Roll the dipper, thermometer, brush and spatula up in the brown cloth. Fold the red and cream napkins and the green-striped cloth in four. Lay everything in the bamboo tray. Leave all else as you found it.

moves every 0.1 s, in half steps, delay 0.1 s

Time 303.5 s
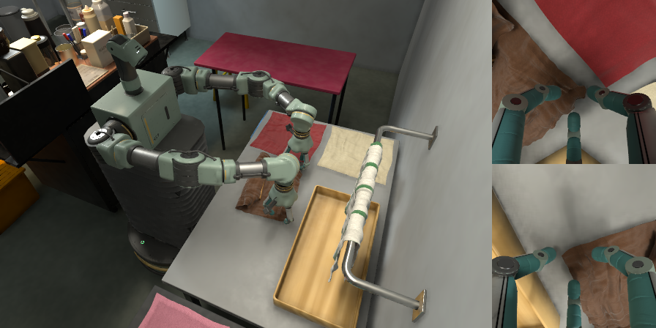C546 R533730415500600500465500594053t500465646i530517647m470517647e461665412 L554730475500600500559500581039t500528646i524486647m476486647e517675535

R497512511t500499500i501501500 L503512500i501500500
R497516511500496500500 L503514500
R497518509500496500500 L503518500
R497520506 L500518500
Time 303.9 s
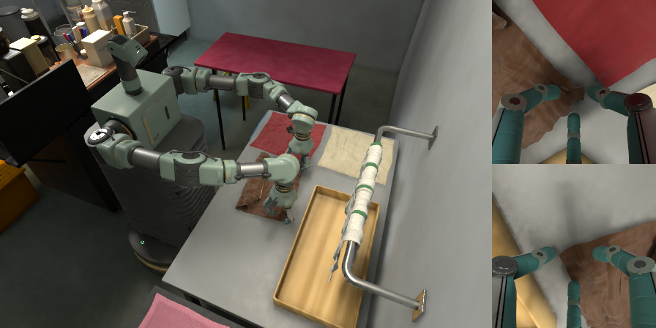C546 R533733416500600500463500593056t500464646i531518647m469518647e462666412 L555732474500600500559500581041t500529646i525486647m476486647e516677534

R494518503 L499518501
R496516502 L497514500
R496512502 L499512501
R496508502
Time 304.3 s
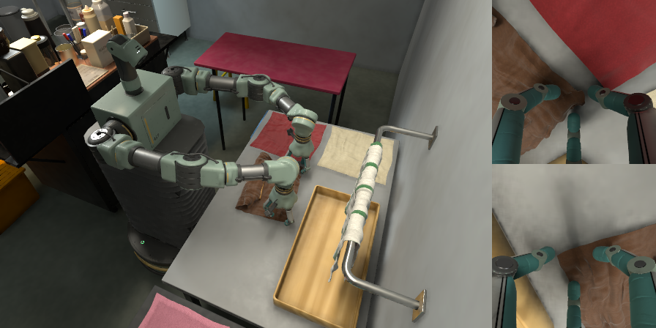C546 R533736417500600500462500593056t500464646i531518647m469518647e462668412 L555736474500600500559500581041t500529646i525486647m476486647e516679534

L496504502
L496500502
hold
hold
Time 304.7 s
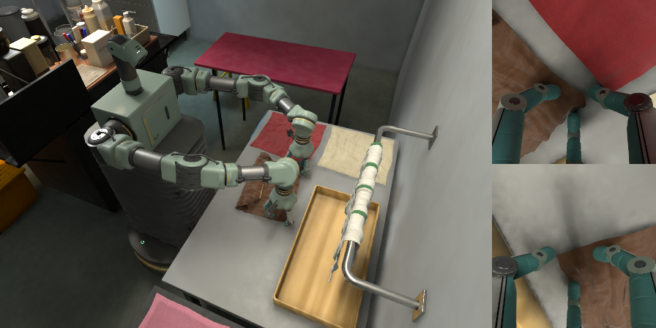C546 R533737417500600500462500593056t500464646i531518647m469518647e462669413 L555737474500600500559500581041t500529646i525486647m476486647e516679534

hold
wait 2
R496500502 L497500500
R496504502 L497502500
R496506502 L497504500
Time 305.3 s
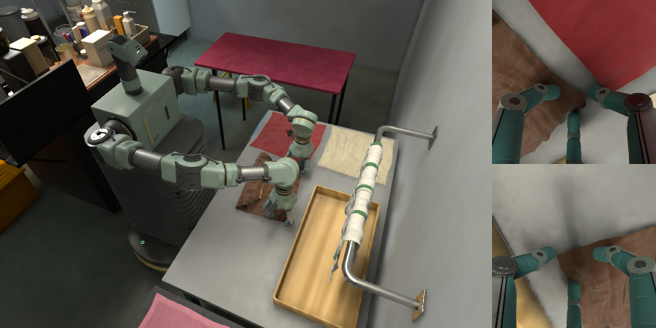C546 R533737417500600500462500593056t500464646i531518647m469518647e462669412 L555737474500600500559500581041t500529646i525486647m476486647e516679534

R496506502 L497504500
R494506500 L497506500
L499506501m499500500
hold
